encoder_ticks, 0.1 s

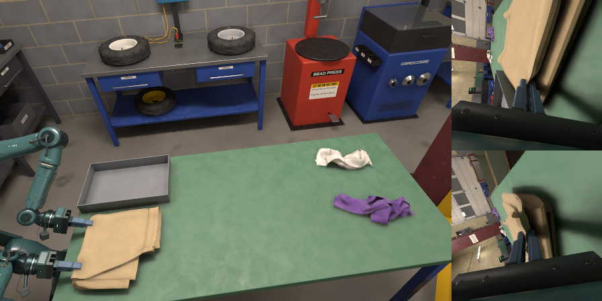R joints 89 33 -127 135 4 -95 32, 436 -127 874, 89 -2 -45, -45 3 -89, 6. L joints 96 12 -130 127 -164 95 43, 441 47 874, 90 -4 -44, -44 0 -90, 4. Torso joints 345. Base. Camera 932 -639 1823, 7 72 -69, 99 -15 -5
3060,2420,605,3579,2089,969,2413,6,3139,2184,570,3489,180,3129,2534,4,345,0,0,2048

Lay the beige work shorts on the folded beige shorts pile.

3053,2419,601,3584,2080,956,2418,4,3137,2181,571,3494,184,3139,2535,0,345,0,0,2048
